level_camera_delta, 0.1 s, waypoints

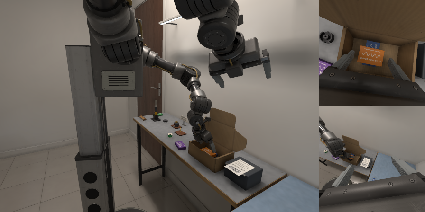R 240 48 484, 59 57 57, 79 -29 -53, 110. L 273 467 857, 42 88 20, 44 0 -90, 98. Base. Camera 543, 0 26 97, 100 -1 0

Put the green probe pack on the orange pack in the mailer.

R499500500 L491464500500499500500 B500500500
